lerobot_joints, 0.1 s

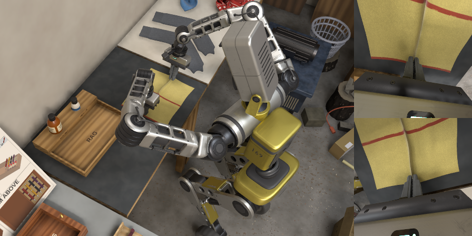R joints 124 14 -128 88 -37 57 -56, 452 -5 837, -7 29 -96, 97 24 0, 2. L joints -47 134 50 114 114 -73 -22, 397 212 835, 0 0 -100, -97 -24 0, 3. Torso joints 227. Base. Camera -266 809 2052, 37 -45 -82, -71 -70 6
{"right_j1.pos": 124.3, "right_j2.pos": 13.6, "right_j3.pos": -128.1, "right_j4.pos": 87.9, "right_j5.pos": -37.0, "right_j6.pos": 57.0, "right_j7.pos": -56.5, "right_grip.pos": 2, "left_j1.pos": -47.5, "left_j2.pos": 133.7, "left_j3.pos": 49.8, "left_j4.pos": 114.0, "left_j5.pos": 113.5, "left_j6.pos": -73.4, "left_j7.pos": -21.7, "left_grip.pos": 2, "t1.pos": 226.7, "forward.pos": 0.0, "left.pos": 0.0, "turn_left.pos": 0.0}

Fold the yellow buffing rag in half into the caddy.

{"right_j1.pos": 125.7, "right_j2.pos": 14.0, "right_j3.pos": -127.1, "right_j4.pos": 87.3, "right_j5.pos": -36.4, "right_j6.pos": 59.2, "right_j7.pos": -56.3, "right_grip.pos": 2, "left_j1.pos": -45.7, "left_j2.pos": 133.7, "left_j3.pos": 50.6, "left_j4.pos": 113.4, "left_j5.pos": 115.4, "left_j6.pos": -75.4, "left_j7.pos": -22.4, "left_grip.pos": 5, "t1.pos": 226.7, "forward.pos": -0.2, "left.pos": 0.0, "turn_left.pos": 0.0}
